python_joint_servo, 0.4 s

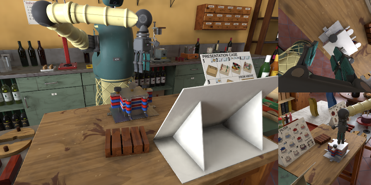R joints 111 20 80 98 109 85 35, 697 86 216, 0 -1 -100, 64 -77 0, 50. Torso joints 616. Base. Camera 1468 -117 388, -91 22 -36, 23 97 0
arm.servo_j([1.934, 0.351, 1.397, 1.706, 1.903, 1.492, 0.614])
arm.gripper.move(0.050)
torso.move(0.616)
base.move(0.000, 0.000, 0.000)

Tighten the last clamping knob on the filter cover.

arm.servo_j([1.996, 0.401, 1.437, 1.890, 1.960, 1.496, 0.749])
